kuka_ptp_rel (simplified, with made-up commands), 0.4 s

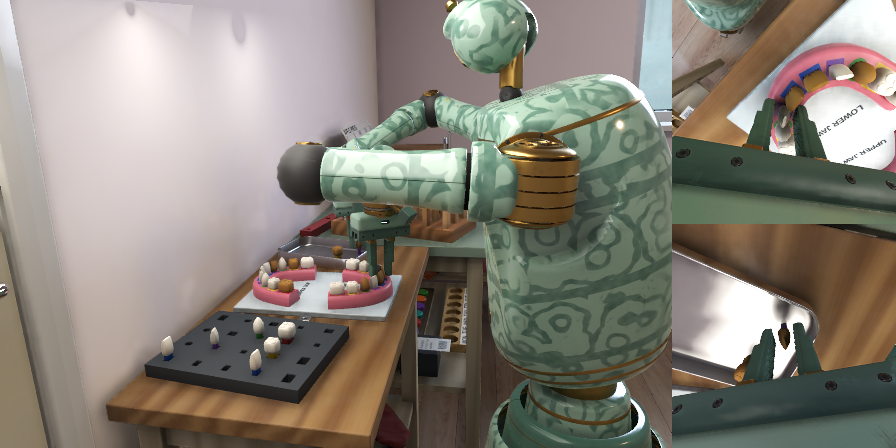R joints 128 57 -124 120 117 -84 -29, 467 -272 40, 0 0 -100, -93 -37 0, 22. L joints 109 2 -98 109 120 -99 82, 377 -56 48, 2 1 -100, 83 56 2, 22. Torso joints 188. Base. Camera 191 987 432, 25 -93 -26, -97 -24 -5

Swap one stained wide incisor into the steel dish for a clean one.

R: PTP_REL {A1 2.43, A2 -0.36, A3 -1.45, A4 0.16, A5 1.42, A6 0.16, A7 -0.37}
L: PTP_REL {A1 1.03, A2 0.10, A3 0.57, A4 0.17, A5 1.26, A6 -0.31, A7 0.08}
